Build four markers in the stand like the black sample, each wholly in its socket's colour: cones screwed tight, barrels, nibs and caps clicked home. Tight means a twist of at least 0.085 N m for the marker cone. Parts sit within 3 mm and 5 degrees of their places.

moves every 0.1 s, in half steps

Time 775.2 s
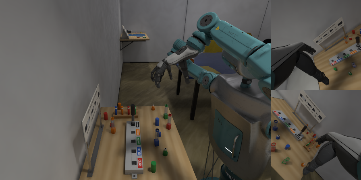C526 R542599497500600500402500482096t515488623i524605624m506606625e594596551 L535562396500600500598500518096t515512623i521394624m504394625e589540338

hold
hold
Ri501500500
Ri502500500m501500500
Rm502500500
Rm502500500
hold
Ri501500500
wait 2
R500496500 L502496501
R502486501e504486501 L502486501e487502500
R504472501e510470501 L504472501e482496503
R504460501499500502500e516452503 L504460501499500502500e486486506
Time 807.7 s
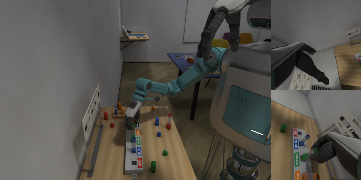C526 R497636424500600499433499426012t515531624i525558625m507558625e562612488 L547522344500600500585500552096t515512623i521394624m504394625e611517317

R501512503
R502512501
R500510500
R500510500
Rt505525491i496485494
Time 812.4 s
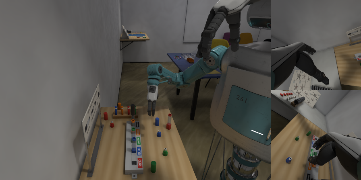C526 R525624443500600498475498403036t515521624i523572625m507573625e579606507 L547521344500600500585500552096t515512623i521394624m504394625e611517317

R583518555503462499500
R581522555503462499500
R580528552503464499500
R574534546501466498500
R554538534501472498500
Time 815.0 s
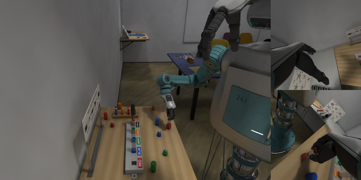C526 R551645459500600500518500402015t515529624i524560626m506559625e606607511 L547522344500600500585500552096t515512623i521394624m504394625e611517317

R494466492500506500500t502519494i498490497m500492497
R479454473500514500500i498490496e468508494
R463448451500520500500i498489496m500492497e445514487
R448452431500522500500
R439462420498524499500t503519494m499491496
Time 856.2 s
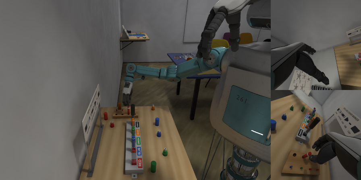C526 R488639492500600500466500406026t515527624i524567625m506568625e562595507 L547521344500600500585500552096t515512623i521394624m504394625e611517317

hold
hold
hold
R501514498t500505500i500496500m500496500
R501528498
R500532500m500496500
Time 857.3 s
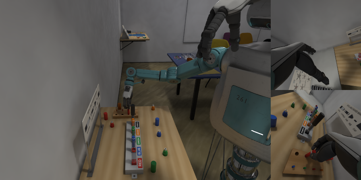C526 R488646492501600500466500406010t516534624i524559625m506559625e562597506 L547521344500600500585500552096t515512623i521394624m504394625e611517317

Rt500504500i500496500m501495500
Rt500501500i499500500m500499500
Rt501505498i499499499m499498498
R499494502t501508497i499498499m499498498
R499486502i500496499m500496498
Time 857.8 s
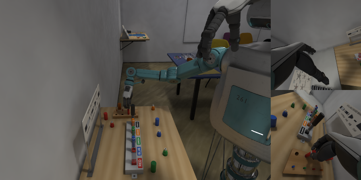C526 R488645492501600500466500406007t515536624i524558625m506558625e562597506 L547522344500600500585500552096t515512623i521394624m504394625e611517317

R500474500
R497466497t500506499i499496499
R484460485t500504499i499498499m500497499
R470458468
R471458439
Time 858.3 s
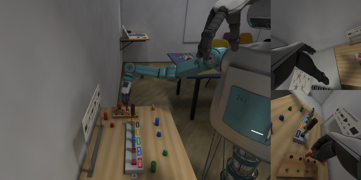C526 R485636489500600500466500406007t515535624i524557625m507557625e559594506 L547521344500600500585500552096t515512623i521394624m504394625e611517317

R481456414
R493458401499500502500
R500462398
R507466395t501506498
R510466394
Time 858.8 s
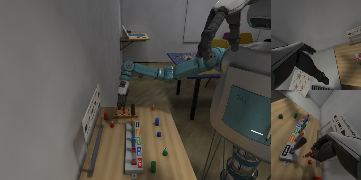C526 R483627466500600501466501406007t515535624i524557625m507557625e555596501 L547521344500600500585500552096t515512623i521394624m504394625e611517317

R512470393
R514472395i500497499
R518474395
R520474395t500506499
R521478393e477514445
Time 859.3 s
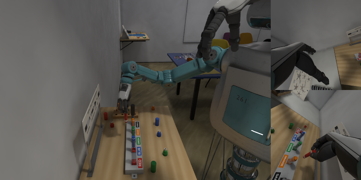C526 R488618435500600501466501406007t515536624i524557625m507557625e549598491 L547521344500600500585500552096t515512623i521394624m504394625e611517317

R521480393
R523480394
R523482394
R524486395
R524492395t501507498m500496499
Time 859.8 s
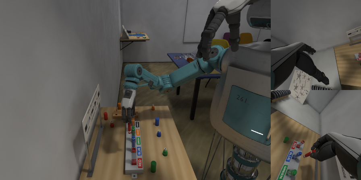C526 R494614407500600501466501406007t515536625i524557625m507558625e543600474 L547522344500600500585500552096t515512623i521394624m504394625e611517317

R524498403
R522506417
R515518446
R506522473
R503516490
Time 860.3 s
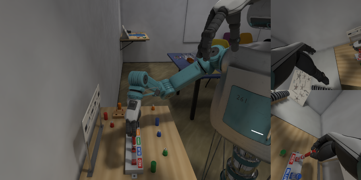C526 R498616389500600501466500406007t515536624i525557625m507557626e542602462 L547522344500600500585500552096t515512623i521394624m504394625e611517317

hold
R500502500
hold
hold
hold
R499502504497500501500
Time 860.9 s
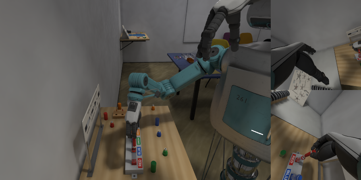C526 R498617388500600500466500406007t515536624i525557625m507557626e542602462 L547522344500600500585500552096t515512623i521394624m504394625e611517317

R498504506497500503500
R498504506496500505500
R499506504
R501508503
R500510500
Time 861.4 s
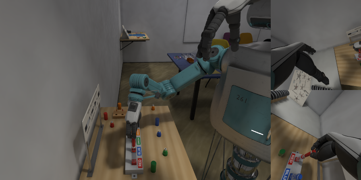C526 R498618389497600498466497406007t515536624i525557625m507557626e544603464 L547521344500600500585500552096t515512623i521394624m504394625e611517317

R500510500
R500512500
hold
hold
hold
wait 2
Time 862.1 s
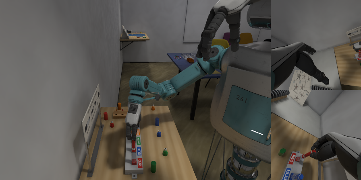C526 R498620389497600498466497406007t515536624i525557625m507557626e544604464 L547521344500600500585500552096t515512623i521394624m504394625e611517317

R500514500m499495498
R500528500
R500540500
R501546498499500502500
R503548499
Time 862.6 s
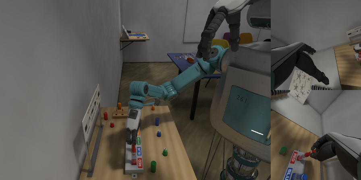C526 R498628389497600498466497406006t515536624i525557625m506557626e547607465 L547522344500600500585500552096t515512623i521394624m504394625e611517317

R503544499
R501532498
R500522500
R500510500
R500504500
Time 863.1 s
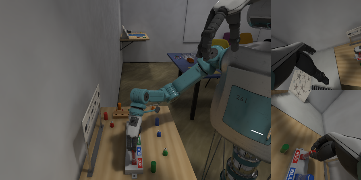C526 R498635389496600498466497406006t515536624i524557625m506556625e549609466 L547521344500600500585500552096t515512623i521394624m504394625e611517317

R500504500502500501500
hold
hold
Rt501505499i499498500m500498499
Rt500502500i500499500m500499500
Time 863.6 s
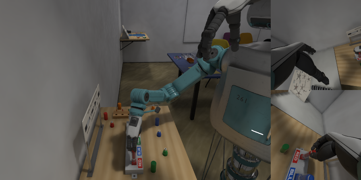C526 R498635389496600498466497406006t516536625i524557625m506556625e549609466 L547521344500600500585500552096t515512623i521394624m504394625e611517317

Rt500499500i500501500m500501500
R499500502t500499500i500501500m500502500
R499484502t500498499i500502499m500503500
R503468503501498498500t500498500i500503500m500503501
R520470508500490500500t500495500i500506500m500506500e498498508
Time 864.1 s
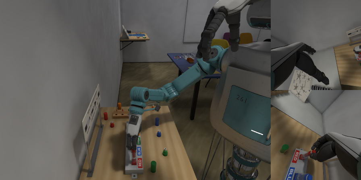C526 R498632389496600499467497406011t515533624i524559625m506559625e548608466 L547522344500600500585500552096t515512623i521394624m504394625e611517317

R540486519500480500500t500490500i500511500m500511500e510506522
R560508529501472498500t500488500i500512500m500513500
R571520535501466498500
R579530537503464497500i499505500
R579536537503464497500
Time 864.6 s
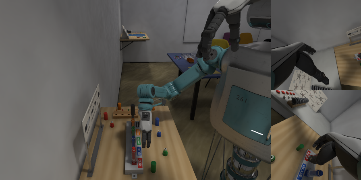C526 R514634397497600498492498400037t515521625i524573625m506573625e554610476 L547521344500600500585500552096t515512623i521394624m504394625e611517317

R575540536503464497500
R573542535501462498500
R571546535501462498500
R564550530501466498500
R547546523503472497500
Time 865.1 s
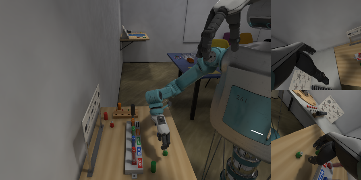C526 R533646406499600499525499403038t515521625i524573625m506573625e562611488 L547521344500600500585500552096t515512623i521394624m504394625e611517317

R529540515503478499500
R515524507
hold
hold
hold
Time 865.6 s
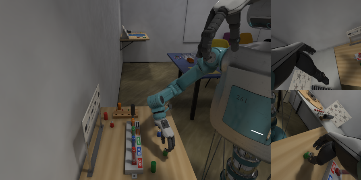C526 R537651408499600500534500406038t515521625i524573625m506573625e563612489 L547521344500600500585500552096t515512623i521394624m504394625e611517317

hold
R498520499t500507500i500496501m500495500
R498540499
R500548500t500507500i500496500m500495500
R500544500t500506500i500493500m500495500e516514490
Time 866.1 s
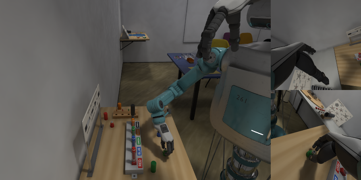C526 R537659408500600500534500406026t515527625i523569626m506568626e565613488 L547521344500600500585500552096t515512623i521394624m504394625e611517317

R500534500t500505500i500493500m500495500
R500524500t500505500m500495500
R500514500t499500500i500496500m500494500
Rt500502499i500497499m500499499
Rt500506498i500496499m500498499
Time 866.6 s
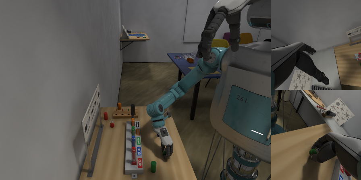C526 R537663408499600500534500406019t515529625i524563626m506563625e567615487 L547521344500600500585500552096t515512623i521394624m504394625e611517317

Rt501511497i499496499
Rm500498499
Ri499496499m500497499
R499498502t501510497i499494498m500496498
R497486501501498498500t501511497
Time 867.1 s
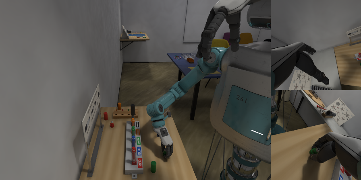C526 R537663408500600500534500406018t515531624i524563626m506563625e567615487 L547522344500600500585500552096t515512623i521394624m504394625e611517317

R491468503
R472450510500496500500
R452438519500492500500
R438432525500490500500
R428430530500490500500
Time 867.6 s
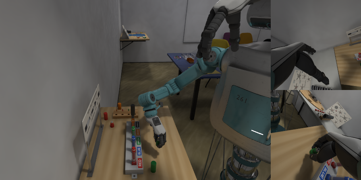C526 R526648412500600500540500408017t515531624i524563626m506563625e559609487 L547521344500600500585500552096t515512623i521394624m504394625e611517317

R425432531500490500500
R423434533500492500500
R421438532501492498500
R419442531501490498500
R423454531500490500500
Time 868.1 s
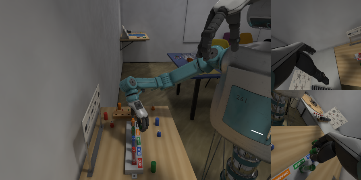C526 R505632421501600500548499412017t515531624i524563626m506563625e546599483 L547521344500600500585500552096t515512623i521394624m504394625e611517317

R435468528
R457490518502496501500
R476508509
hold
R497504501
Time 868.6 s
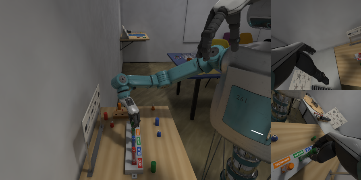C526 R497630424501600500550500413017t515531624i524563626m506563625e540594478 L547522344500600500585500552096t515512623i521394624m504394625e611517317

hold
hold
hold
R497504503496500501500
R496510505492500500500
R499516504492500498500
